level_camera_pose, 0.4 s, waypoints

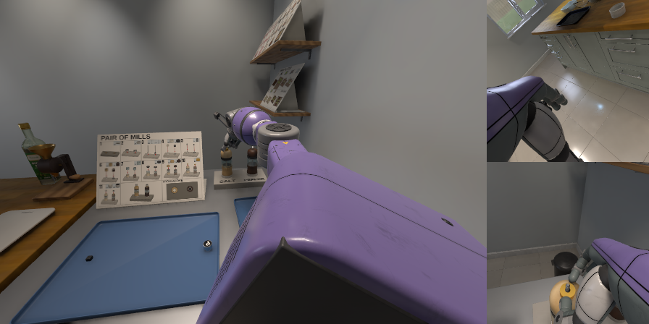R -83 285 799, -46 88 15, 40 5 92, 14, tips 17 27 107, 18 67 108, 6 44 67, -10 42 60. L -376 218 -499, 0 100 0, 96 0 -29, 96, tips 15 12 123, 21 -106 124, 4 -106 125, -13 -107 122. Base. Head -73 24. Camera 1354, 0 40 92, 100 0 0
R479571450454588515540505592014t500500500i500500500m500500500r500500500 L406555125500600500596500471096t500500500i500500500m500500500r500500500 B500500500 E500500

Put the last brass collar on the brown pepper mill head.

R484565448454588515540505592020t499496500i499505500m500500506r500499505
